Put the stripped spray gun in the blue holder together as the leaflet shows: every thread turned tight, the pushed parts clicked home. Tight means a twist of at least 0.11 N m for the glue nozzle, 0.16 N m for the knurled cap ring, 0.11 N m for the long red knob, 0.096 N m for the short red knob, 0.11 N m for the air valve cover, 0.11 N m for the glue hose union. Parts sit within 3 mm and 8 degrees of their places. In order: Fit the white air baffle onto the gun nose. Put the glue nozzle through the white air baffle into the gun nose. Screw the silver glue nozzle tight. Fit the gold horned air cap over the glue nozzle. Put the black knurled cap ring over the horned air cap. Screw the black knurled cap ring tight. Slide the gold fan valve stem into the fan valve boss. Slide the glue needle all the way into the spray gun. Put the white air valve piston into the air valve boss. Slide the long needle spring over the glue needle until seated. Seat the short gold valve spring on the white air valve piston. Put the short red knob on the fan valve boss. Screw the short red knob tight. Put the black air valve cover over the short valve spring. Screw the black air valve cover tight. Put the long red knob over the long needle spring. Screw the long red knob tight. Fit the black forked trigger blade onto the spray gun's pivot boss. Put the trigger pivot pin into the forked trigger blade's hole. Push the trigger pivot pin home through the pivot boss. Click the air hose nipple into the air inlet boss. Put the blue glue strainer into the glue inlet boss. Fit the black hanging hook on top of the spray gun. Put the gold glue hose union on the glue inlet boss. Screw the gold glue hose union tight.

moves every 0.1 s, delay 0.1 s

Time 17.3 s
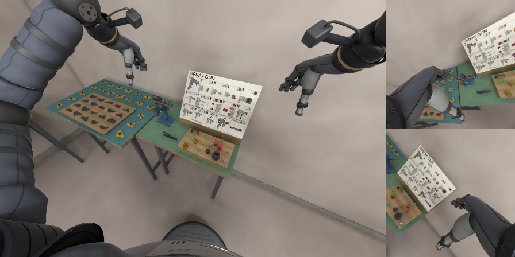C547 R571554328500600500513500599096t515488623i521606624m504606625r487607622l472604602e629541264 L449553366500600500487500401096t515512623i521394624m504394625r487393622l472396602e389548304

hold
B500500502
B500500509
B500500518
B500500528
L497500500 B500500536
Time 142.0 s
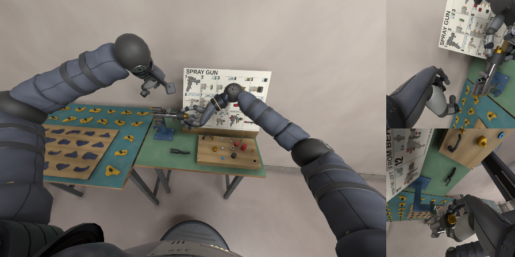C547 R490593353401502512495583445031t507523623i524568625m506570625r491540559l479540554e586582298 L459567361453585524455500411017t517476606i517430607m506457575r490460566l478461560e396549309

hold
Rt513518496i498492498m499490497
Rt505507499i499497499m500496499
Rt499499500i500501500m500501500r500500501l500500501
R500500500t500498500i500502500m500502500
Rt500497500i500503500m500503500
R500500500t500496500i500504500m500504500
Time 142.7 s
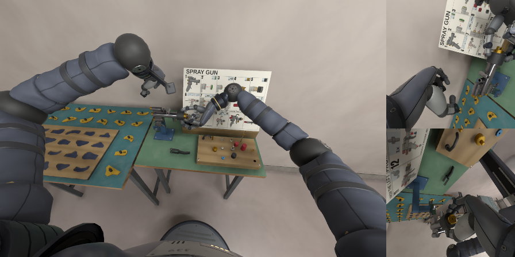C547 R489593353401502511495582442036t507521623i525570625m507572625r491540558l479540553e585582299 L459567361453585524455500411017t517476606i517430607m506457575r490460566l478461560e396549309

Rt504496500i499506500m500504500r500500502l500500502
Rt506498501r500499504
Rt506499501
Rt504500501r500499503l500500502
R500500500503500499500
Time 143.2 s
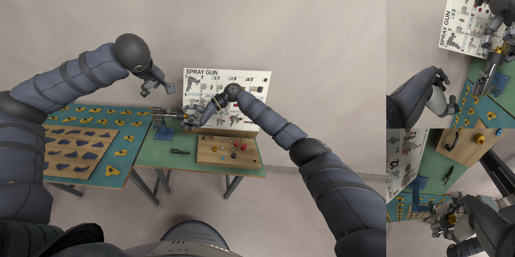C547 R489594354401502511495581442045t513517624i524576625m507577625r491539562l478540556e585582299 L459567361453585524455500411017t517476606i517430607m506457575r490460566l478461560e396549309

R500500500520500497500t502500500r499500502l500500502
R501500500540500496500r499501503l501499503
R501499498550499495500r500500502l500500502e528501486
R501499498550499494500t500504500i500497500m500497500r500501502l500499502
R500499499533499496500t500505500i500496500m500495500
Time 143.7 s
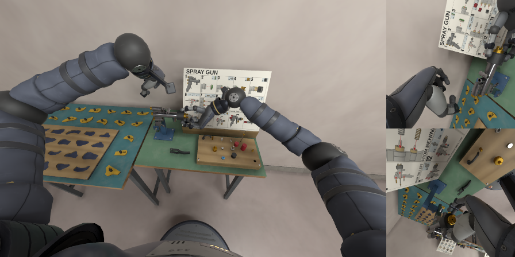C547 R490593354401502512502600498045t515517624i524576625m507577625r490540565l479540559e592582295 L459567361453585524455500411017t517476606i517430607m506457575r490460566l478461560e396549309

R499500499512500499500t500505500i500496500m500495500
Rt500501500i500496500m500495500
R500501500t500499500i500496500m500495500
Ri500496500m500495500
Ri500496501m500501500
Ri500496501
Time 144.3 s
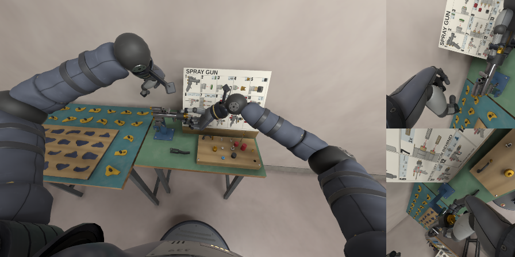C547 R490593353401502512504598518036t515518625i524569625m507570626r490540566l478539560e596583292 L459567361453585524455500411017t517476606i517430607m506457575r490460566l478461560e396549309

Rt500513498i499496499m499493498r500500499l501500499
Rt502525494i498491497m499487496r500500497l501500497
Rt502523494
Rt501522494i499490497r500500497l501500497
R500500500498500500500t501524494i499489497m500488496r500500497l501500497
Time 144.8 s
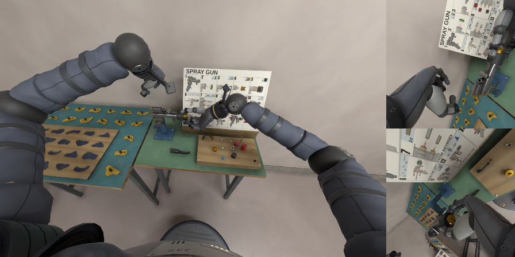C547 R490593353401502512504598518033t516521624i523568625m506569625r490540563l479539557e596583292 L459567361453585524455500411017t517476606i517430607m506457575r490460566l478461560e396549309

R500500500485500502500r500500497
R500500500469501504500t502525493i498488496m500487495r500500497l500500498
R500500500460501504500t504527492i498488496r500500497l500500498
R500500500459500504500t509530491i498487496m499484494l500501498
R500499499465500504500t514533490i497487496m499482493r500501498l500501498
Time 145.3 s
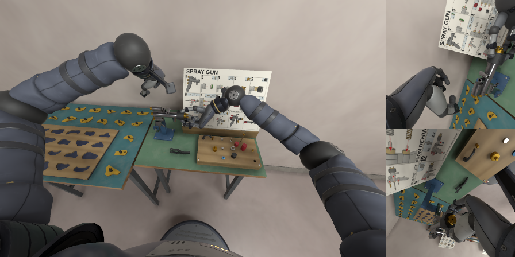C547 R490593354401502512499596471031t505522623i525566624m507569625r490540559l479539553e591582295 L459567361453585524455500411017t517476606i517430607m506457575r490460566l478461560e396549309

R500499498474500504500t519532490m498481492
R501498499485500502500t522532490r500501499l500501499
R501499501494500501500t523531490i497486495r499501499
Rt524531490i497485495l500501499
Rt525531490r499501499
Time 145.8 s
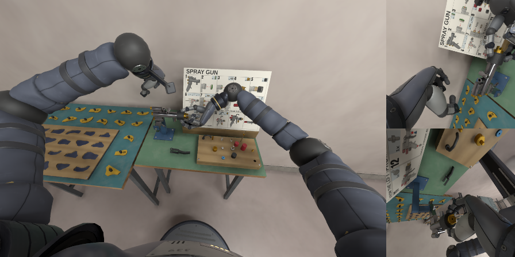C547 R489593353401502511495582443028t503524622i525567625m506569625r490541557l478541551e585582299 L459567361453585524455500411017t517476606i517430607m506457575r490460566l478461560e396549309

R501500501t519526492i497487496m499485494r500501499
Rt508510499i498495499m500495499
Rt498499500i499500500m501501500r500499501l500500501
Rt499498500i499502500m501503500r500499501
Rt500497500i499503500m501503500
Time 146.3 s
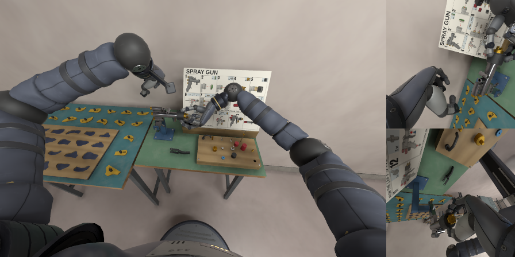C547 R489593353401502511495582443031t502523623i526568625m506570626r490541557l478541551e585582299 L459567361453585524455500411017t517476606i517430607m506457575r490460566l478461560e396549309

Rt501496500i500503500m500504500
Rt507491501i499509500m500508500r500500503l500500501
Rt509494501i499507500r500499504l501497503
Rt509497501m500503500l501499503
Rt506500501i499501500r500501504l500499502
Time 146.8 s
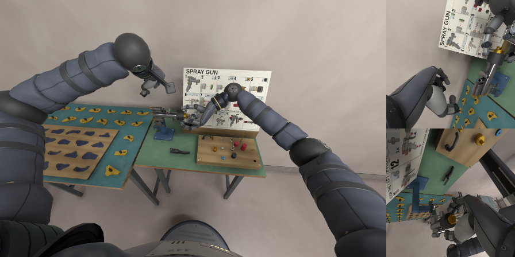C547 R490593353401502511495581442048t510515624i524578625m506579626r490540561l479539554e585582299 L459567361453585524455500411017t517476606i517430607m506457575r490460566l478461560e396549309

R501500500t504501501r500501504l500500502
R511500499502499499500r500500504e509495498
R524500498504497498500t502504500i500497500m500496500r500499503l501499504
R532499498510493495500t501505500i500496500m500495500
R535499498517488492500t501505500i500496500m500495500 L502501500t500497500i500503500
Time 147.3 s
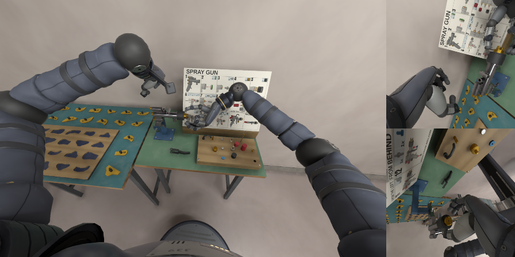C547 R498594353400505506501586449042t515518624i524575625m506575626r490540566l479539559e590580297 L459567361453585524455500411017t517476606i517430607m506457575r490460566l478461560e396549309

R535499498520485491500t500504500i500496500m500495500 L510506500496499498500t500495500i500504500
R535500498519485491500t500504500i500496500m500496500 L520512500492499494500i500504500
R536501498519485492500t500502499i500499500m500499499 L531516501491499492500i500504500
R537501498519485492500t501512497i499495499m500494498r500500498l500501499 L539517501491498492500
R537501498519484492500t500502500i500499500m500498500r500501500l500501500 L545518500493497492500t500499500
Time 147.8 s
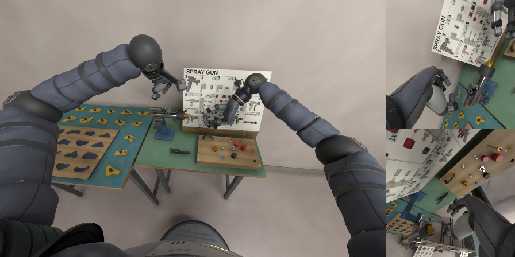C547 R516594351403521486523596483032t515523624i524571625m506570625r490540566l479539559e598574295 L469573361460591513456494410010t517471606i518435607m506457574r490460566l478461560e402551313

R537501498519484492500t501512498i499494499m500494499r500500498l500501499 L546520499494496492500t500501500i500502500
R536502497519484492500t500495502i500501501m500502501r500500501l500500501 L545521498496496493500t500494497i501508497m500500498r500500498l501499498
R536502497519484492500e520490488 L544523498497496494500t500499499i500502499m500500499r500500499l501500500e534510510
R535502497518483492500i501502501 L543526498499495494500t501493497i501506497m500500498r500500498l500500498e533511509
R535502497518483492500 L542529497500494495500t500502502i499496502m500500501r500500501l500500501e532514507
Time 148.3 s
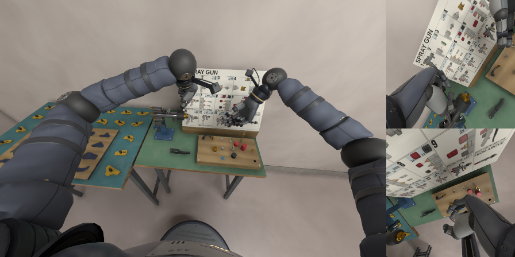C547 R537596349415543469536589526028t515526624i523569625m506568625r490540566l478539559e608569289 L494585359472596502462491408004t517468605i518440606m506457573r490460565l479461559e420557321

R534502497518483492500 L539532497500494495500t500502502
R533502497518483492500 L537534497500494495500i499496502
R532502496518483492500 L533537497501494496500
R532502496518483491500 L530540496502493497500
R531502496517483491500 L526540496503492498500
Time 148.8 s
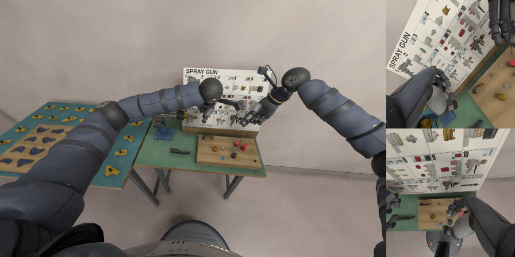C547 R556598346436567463533568565030t515524625i524569626m506569625r490540566l478539559e617566280 L515604358480598499473493404007t517469606i518437608m506457574r490460566l479461560e437566323

R530503496517483491500 L521538497503492498500
R529503496517483491500 L514535498503493498500e515516495
R528502496517483491500 L509532498503494499500
R526503495517483490500 L505526499502495499500
R526503495517483490500 L502521499502495499500
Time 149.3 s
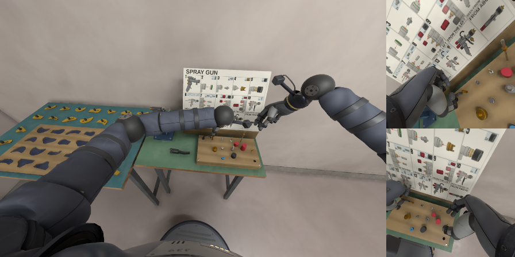C547 R574601345461587471517537591030t515524625i524569626m506569625r490540566l478539559e626566268 L524624356482598501486498401007t517469606i518437608m506457574r490460566l479461560e448577321

R526502495518484490500 L500514500
R525503495518484490500 L500509500
R523503495517484490500 L500504500
R522503495517484490500 L500502499
R522503495518485490500
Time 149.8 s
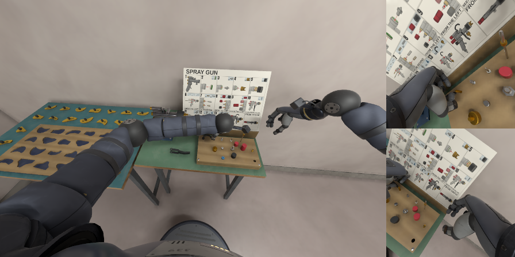C547 R588603343485599494490505599030t515524625i524569626m506569625r490540566l478539559e633565252 L525629356483599502490500401007t517469606i518437608m506457574r490460566l479461560e450581319

R522503495518485490500
R521503495519485490500
R520504495519485490500
R519504494518485491500
R518503495518486492500
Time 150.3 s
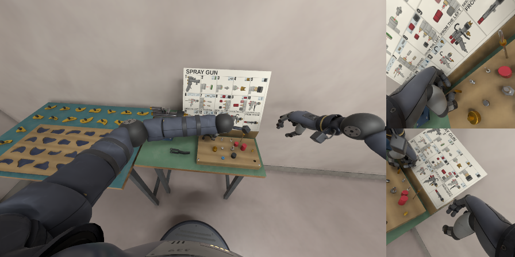C547 R600605341501596527460476589030t515524625i524569626m506569625r490540566l478539559e637560235 L525630356483599502490500401007t517469606i518437608m506457574r490460566l479461560e450581319

R512502497512492494500
R505501499505497497500
hold
hold
hold
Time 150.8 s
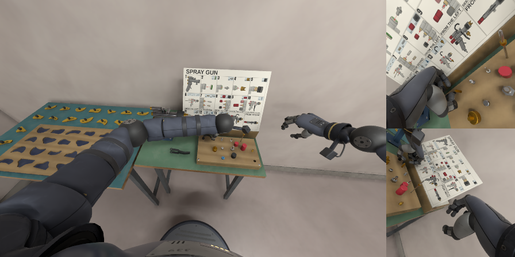C547 R605605341505591541449467579030t515524625i524569626m506569625r490540566l478539559e638557227 L525630356483599502490500401007t517469606i518437608m506457574r490460566l479461560e450581319

hold
L499505500
L499510501
L499512501
L500511500t500496500i500504500
L500509500t500495500i501505500
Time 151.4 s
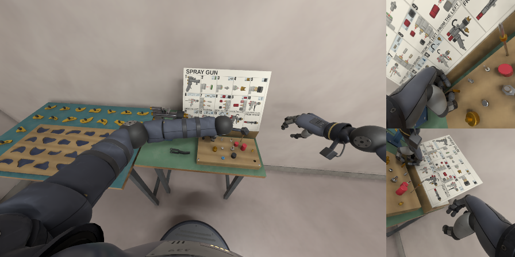C547 R605605341504591541449467579030t515524625i524569626m506569625r490540566l478539559e638557227 L524633357483599502490500401007t517469606i518437608m506457574r490460566l479461560e450583318

L500506500
L500503500i501505500
Lt500499500i500505500
Lt500499500i500505500
Lt500502500i500501500
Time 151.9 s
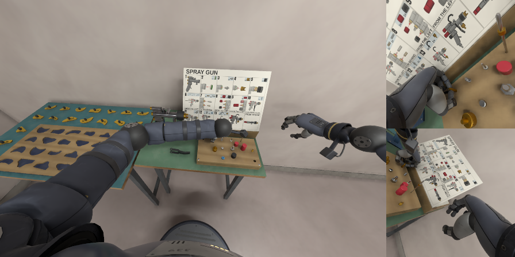C547 R604605341504591541449467579030t515524625i524569626m506569625r490540566l478539559e638557227 L524636357483598502490500401000t517464607i519444608m506457574r490460566l479461560e450584318

Lt500500498i500502498m500500499r500500499l500500499
Lt500499498m500500497r500500497l500500497
Lt501497499i501503499
Lm500500497r500500497l501500497
Lm500500497r500500497l501499498
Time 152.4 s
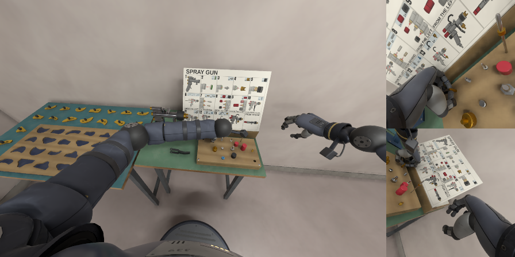C547 R604605341504591541449467579030t515524625i524569626m506569625r490540566l478539559e638557227 L524636357483599502490500401000t517465606i519446607m506457571r490460564l478461557e450584318

Lt500497499i500503499m500500497l501499498
L500498500m500500497r500499498l500499498
L500491500m500499498r500499498
L499482500t500496498m500499498e499490504
L498475501497498496500r499499498l500500499e494488505
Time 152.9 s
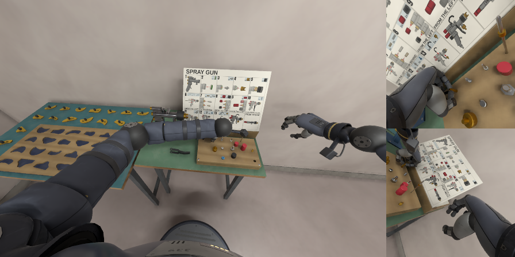C547 R604605341504591541449467579030t515524625i524569626m506569625r490540566l478539559e638557227 L525633357483599502490500401000t518464606i519447608m506456567r490459560l479459554e449582319

L496471503493496492500i501503498e489489505
L490471508489494487500i501504498m500500499
L482471513487492482500
L473471517486491480500r500499499l500500499
L466471519486490480500m500500499
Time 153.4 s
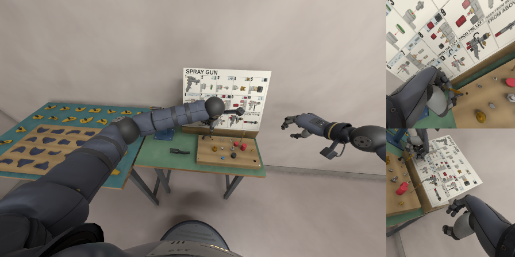C547 R604605341504591541449467579030t515524625i524569626m506569625r490540566l478539559e637557227 L521619359502599487497487401000t517464606i519447608m506456565r490459558l478459553e441579320

L461472519487489481500
R500500500 L457474518487489482500
L454476516488490483500e462497491
L452478513488490485500
L450480510488489486500
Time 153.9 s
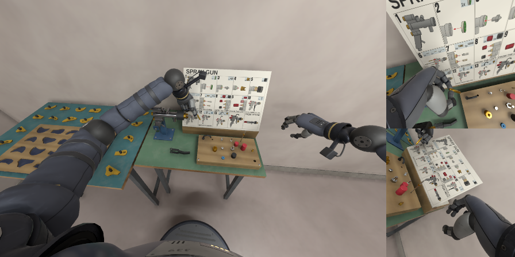C547 R604605341504591541449467579030t515524625i524569626m506569625r490540566l478539559e638557227 L501604369540585467507462408000t517464606i519447608m507456565r490458558l478459552e420579316

L449482506488489486500
L448484503489490487500
L448486500489490488500
L448487497488490488500
L448488493487490488500
